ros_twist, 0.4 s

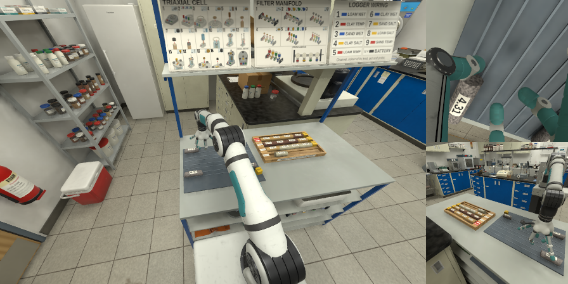R 765 101 948, 0 -1 -100, -90 44 0, 52, tips 0 -34 147, 112 -36 130, 20 27 146, -20 28 146, -112 -36 130. Base. Camera 26 172 1663, 72 -14 -68, -18 -98 0

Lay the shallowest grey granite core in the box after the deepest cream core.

twist: {linear: {x: 0.044, y: 0.192, z: -0.020}, angular: {x: 0.01, y: 0.01, z: 0.92}}
gripper: {position: 0.052}
thumb: {thumb_x: 0.000, thumb_y: 0.000, thumb_z: 0.000}
index: {index_x: 0.000, index_y: 0.000, index_z: 0.000}
middle: {middle_x: 0.000, middle_y: 0.000, middle_z: 0.000}
ring: {ring_x: 0.000, ring_y: 0.000, ring_z: 0.000}
little: {little_x: 0.000, little_y: 0.000, little_z: 0.000}
cmd_vel: {linear: {x: 0.000, y: 0.000}, angular: {z: 0.000}}
